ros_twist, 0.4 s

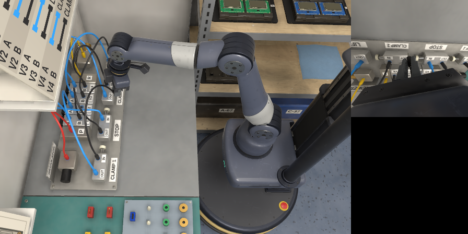R 595 -86 103, 18 6 -98, -34 94 -1, 11. Base. Camera 426 545 1073, -4 -48 -88, -100 1 4

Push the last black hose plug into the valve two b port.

twist: {linear: {x: 0.145, y: 0.050, z: 0.016}, angular: {x: 0.12, y: -0.58, z: -0.67}}
gripper: {position: 0.000}
cmd_vel: {linear: {x: 0.000, y: 0.000}, angular: {z: 0.000}}
